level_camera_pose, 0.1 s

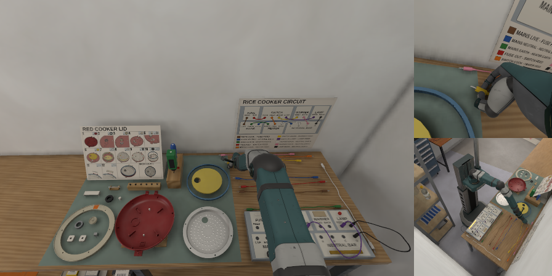R 134 878 752, -35 92 19, 43 -3 90, 1, tips 18 34 106, 18 56 108, 7 44 68. Base. Camera 883, 0 66 75, 100 0 0
R534720438465592519543497590001t500500500i500500500m500500500 B500500500

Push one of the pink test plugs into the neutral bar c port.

R536720434460588526552499585000t500501499i500497499m500499501
